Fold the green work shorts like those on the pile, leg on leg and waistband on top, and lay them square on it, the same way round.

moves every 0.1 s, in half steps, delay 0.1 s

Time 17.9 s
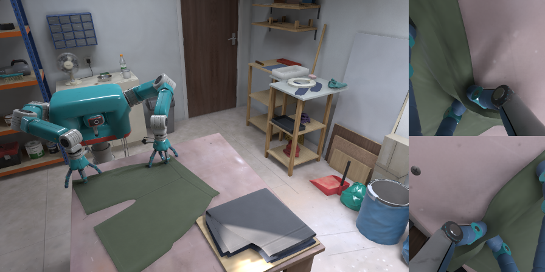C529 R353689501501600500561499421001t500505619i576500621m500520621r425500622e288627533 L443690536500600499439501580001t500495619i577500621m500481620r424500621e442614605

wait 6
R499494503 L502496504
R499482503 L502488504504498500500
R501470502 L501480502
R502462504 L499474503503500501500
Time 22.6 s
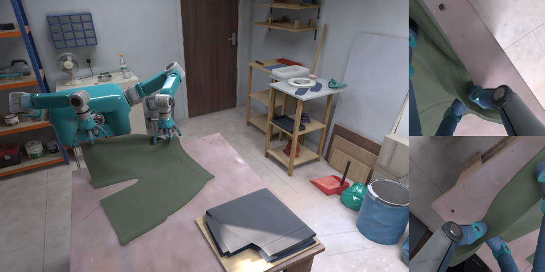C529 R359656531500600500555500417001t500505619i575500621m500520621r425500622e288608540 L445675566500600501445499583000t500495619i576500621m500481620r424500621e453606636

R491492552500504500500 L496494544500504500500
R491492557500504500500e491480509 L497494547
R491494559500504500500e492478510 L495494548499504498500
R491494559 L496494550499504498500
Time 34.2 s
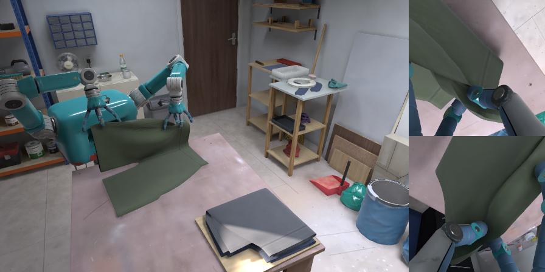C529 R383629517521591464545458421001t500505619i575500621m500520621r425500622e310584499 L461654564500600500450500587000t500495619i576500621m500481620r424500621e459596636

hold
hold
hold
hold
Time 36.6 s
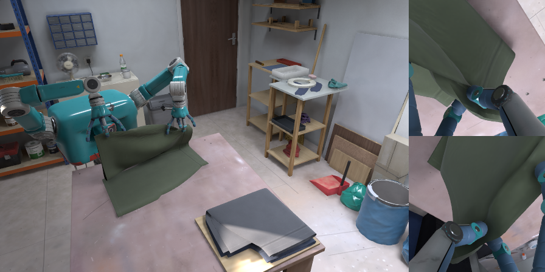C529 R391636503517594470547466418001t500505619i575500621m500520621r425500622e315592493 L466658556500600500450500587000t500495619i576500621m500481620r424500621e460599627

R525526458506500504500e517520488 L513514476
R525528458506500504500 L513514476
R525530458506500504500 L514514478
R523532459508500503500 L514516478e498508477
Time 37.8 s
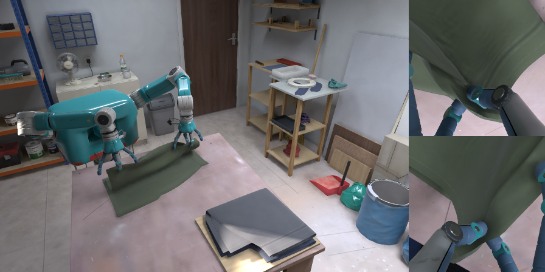C529 R406659478507599488550486414001t500505619i575500621m500520621r425500622e330610486 L474670542500600500450500587000t500495619i576500621m500481620r424500621e460607612

R515542471509500505500e526530504 L509520487
R513542475508500503500 L508520488
R512540477506502504500 L507518490
R510538478506502504500 L505518491
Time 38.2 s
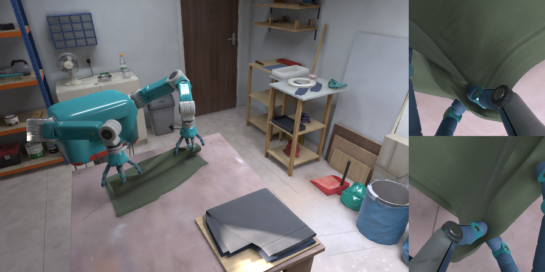C529 R410669472504600494551493414001t500505619i575500621m500519621r425500622e336617486 L476675538500600500450500587000t500495619i576500621m500481620r424500621e461611608

R511536480506500504500 L506518493
R510532482504500505500 L506516495
R506528484503502503500 L505512496498500501500
R502516490 L502506499
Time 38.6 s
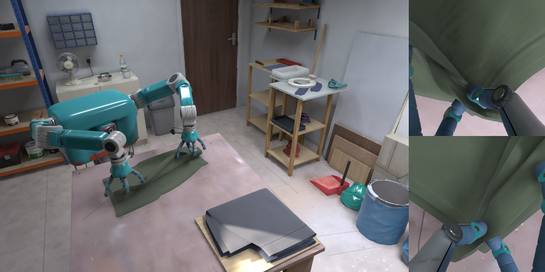C529 R412677468501600499551499414001t500505619i575500621m500519621r425500622e342625488 L478680536500600500450500587000t500495619i576500621m500481620r424500621e461614605

hold
hold
hold
hold
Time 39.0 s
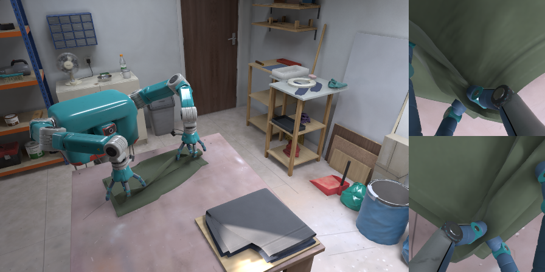C529 R413680467501600500551500414001t500505619i575500621m500519621r425500622e343627488 L478681535500600500449500586000t500495619i576500622m500481620r424500621e461614605

R490482507 L496490506
R485470516496502500500 L493482510
R481462522495502498500 L492476512e495480509
R482462523495500498500 L491476513e496480511
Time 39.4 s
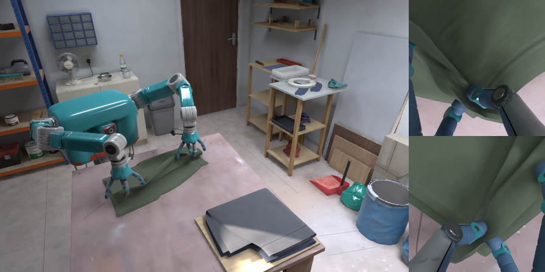C529 R412677468501600499550499414001t500505619i575500621m500519621r425500622e341625487 L477680536500600500449500586000t500495619i575500622m500481620r424500621e461614605

R481460526495500498500 L491478513
R480458529495502498500 L491478515
R478456530494502496500 L490476516
R478456530494500496500 L487474515
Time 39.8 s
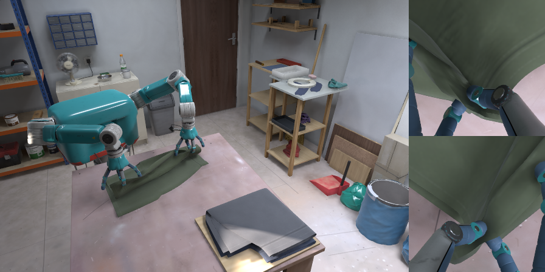C529 R408670473502600495550495414001t500505619i575500622m500519621r425500622e335618485 L476676538500600500450500586000t500495619i575500622m500481620r424500621e460610608

R478456534495500498500e470464502 L486474517501502497500
R477458537495500498500e474462505 L486476517
R475456538494500496500 L487474519500500500500
R475456538494500496500 L485474520
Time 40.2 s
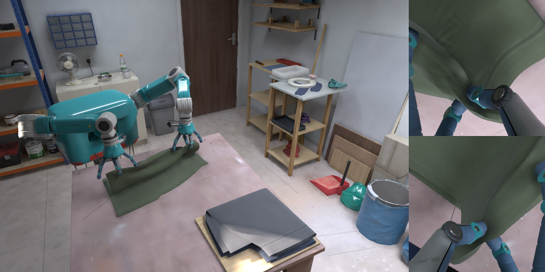C529 R404662480505599491550490414001t500505619i575500622m500519621r425500622e329610485 L473671541501600500450500587000t500495619i575500622m500481620r424500621e460606612

R476456539494500496500 L486474522
R473456543494500496500 L485474524
R472454545495500498500 L483474525
R469452549495500498500 L482472528
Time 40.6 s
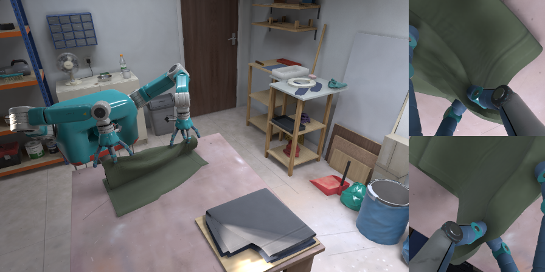C529 R398652489508599485549483415001t500505619i575500622m500519621r425500622e322602487 L470666546500600500450500587000t500495619i575500622m500481620r424500621e460602618

R466450555495500498500e472462517 L480472533
R463448563496500495500e471460519 L478470539
R463448565496500495500e474464520 L475470542
R464452560495500498500e479468521 L477472541
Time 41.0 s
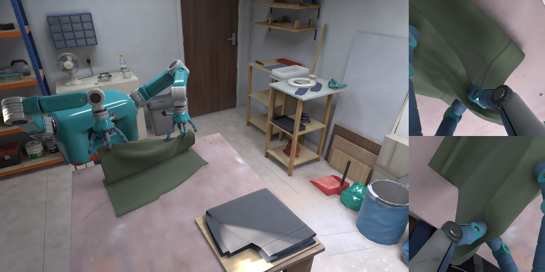C529 R392643499510598482549480415001t500505619i575500622m500519621r425500622e317596490 L466661552500600500450500587000t500495619i575500622m500481620r424500621e460600624

R470460551495500498500e485472520 L480478533
R478470539495500498500 L486482526
R489488518 L494492511
R501502497503500501500 L501502497
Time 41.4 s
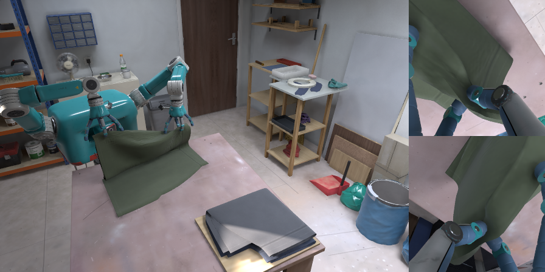C529 R386635510512597478549475416001t500505619i575500622m500519621r425500622e313590494 L462656560500600500450500587000t500495619i575500622m500481620r424500621e459598632

R514520474505500502500 L510514482e497500479
R523534459505500502500 L515520471
R528546450503500503500 L517526466
R532550444503500503500 L521530464
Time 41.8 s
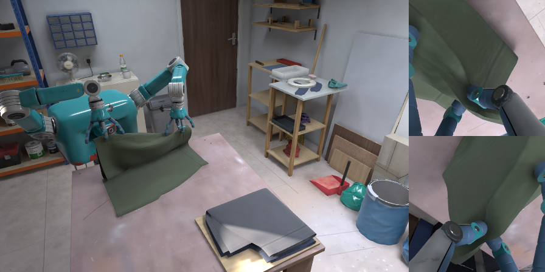C529 R389640504511598481549478416001t500505619i575500622m500519621r425500622e316595490 L464660555500600500450500587000t500495619i575500622m500481620r424500621e459599626

R532552444505500502500 L521532464
R529552447505500502500 L519530465
R525548454505500502500e523530487 L515526471
R522544461506500504500 L513522476
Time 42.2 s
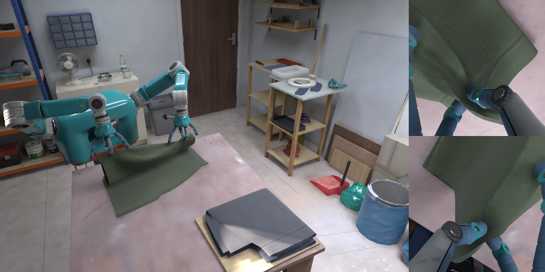C529 R395651494509598484549482415001t500505619i575500622m500519621r425500622e320601487 L469666549500600500450500587000t500495619i575500622m500481620r424500621e460602620

R520542467506500504500 L511522480499500498500
R519542465506500504500 L511520480
R517540466506500504500 L510520482
R517538470506500504500 L509520485
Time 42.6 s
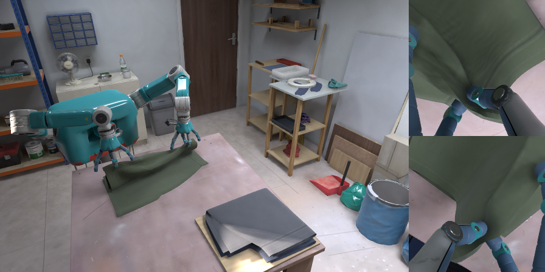C529 R400661485506599489550488414001t500505619i575500622m500519621r425500622e325608485 L471672544501600500450500587000t500495619i575500622m500481620r424500621e461606614

R516538473505500502500 L509520485
R515538471505500502500 L509518485
R514536474505500502500 L507516486
R513534476503500503500 L506516489
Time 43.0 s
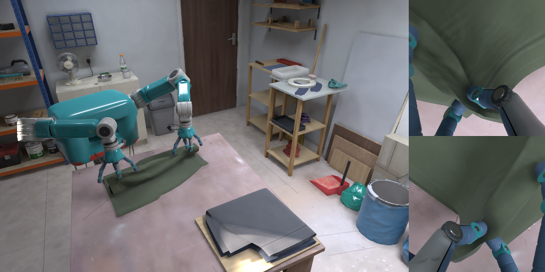C529 R403670479503600494550493414001t500505619i575500622m500519621r425500622e329615483 L474677540501600500450500587000t500495619i575500622m500481620r424500621e461609610

R512534479503500503500 L505514491
R511532480506502504500 L506514493
R510530482 L505514491
R508526483503500503500e518518505 L503512492e496506486
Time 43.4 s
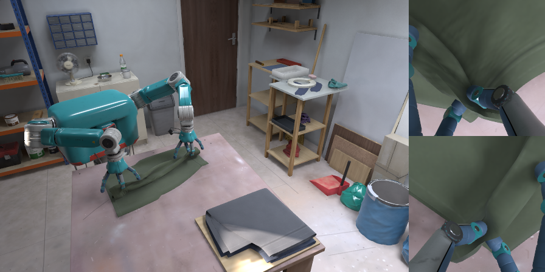C529 R406677474501600498550498413001t500505619i575500622m500519621r425500622e334621483 L475681538501600500450500587000t500495619i575500622m500481620r424500621e461612607

R504514489
R501502497 L500498500
hold
hold
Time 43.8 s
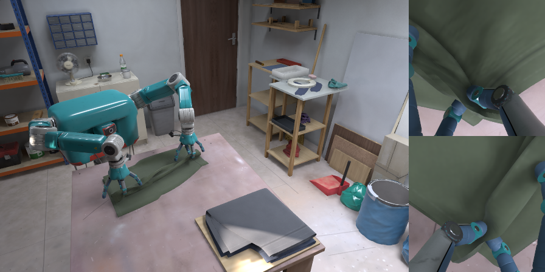C529 R408681471499600500550500413001t500505619i575500622m500519621r425500622e337624484 L476683536501600500450500587000t500495619i575500622m500481620r424500621e461613605

hold
hold
hold
R501498497499500498500t500517483i503500499m500466475r498500499 L501496497497500499500t500483484i503500499m500533477r498500499
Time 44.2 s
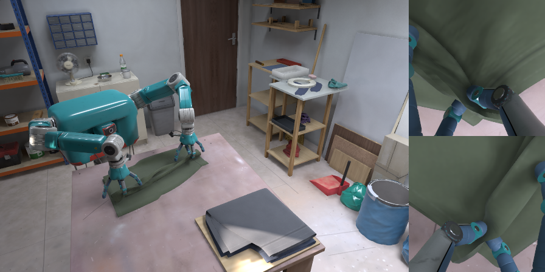C529 R408682471499600499550500413001t500505619i575500622m500519621r425500622e337624484 L476683536501600500450500587000t500495619i575500622m500481620r424500621e461613605

R505498491497500497500t500497496i511500495m500484491r490500494 L504498494t500504497i511500494m500515492r491500495
R507498490494500496500t500472503i517500491m500507501r485500491 L505498491497500497500t500529504i513500493m500492502r485500491
R505498491t500464504i514500491m500517503r485500490 L505498491495500498500t500537504i515500491m500483503r486500492
R505498491497500497500t500466503i510500492m500522504r488500492 L505496491495500498500t500534503i513500491m500478504r490500493
